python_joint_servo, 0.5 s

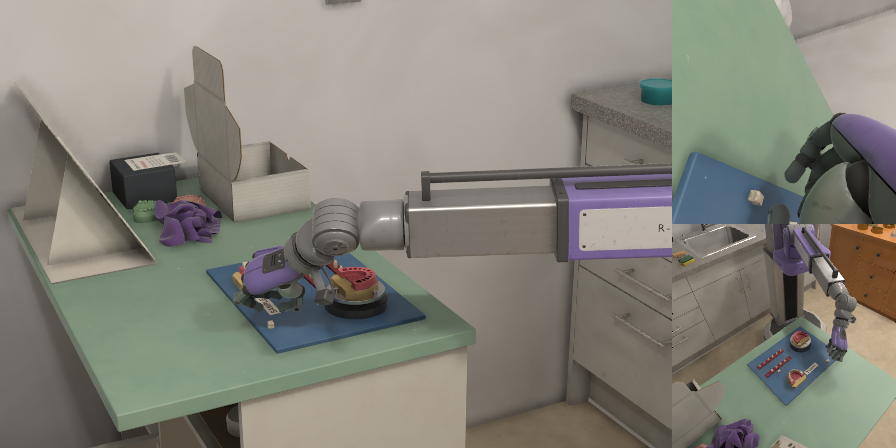R joints 12 88 186 -33 -51 1, 792 -249 42, -11 -52 -85, 98 -20 0, 7, tips 18 29 104, 18 66 105, 6 36 87, -9 31 78, -18 32 70. Torso joints 599. Base. Camera 889 1336 812, -12 -92 -37, -99 14 -2
arm.servo_j([0.205, 1.528, 0.186, -0.574, -0.886, 0.022])
arm.gripper.move(0.007)
arm.move_thumb(0.018, 0.029, 0.104)
arm.move_index(0.018, 0.066, 0.105)
arm.move_middle(0.006, 0.036, 0.087)
arm.move_ring(-0.009, 0.031, 0.078)
arm.move_little(-0.018, 0.032, 0.070)
torso.move(0.599)
base.move(0.000, 0.000, 0.000)

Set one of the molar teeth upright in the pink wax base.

arm.servo_j([0.307, 1.555, 0.184, -0.131, -0.864, -0.257])
arm.move_index(0.017, 0.066, 0.105)
arm.move_little(-0.017, 0.032, 0.070)
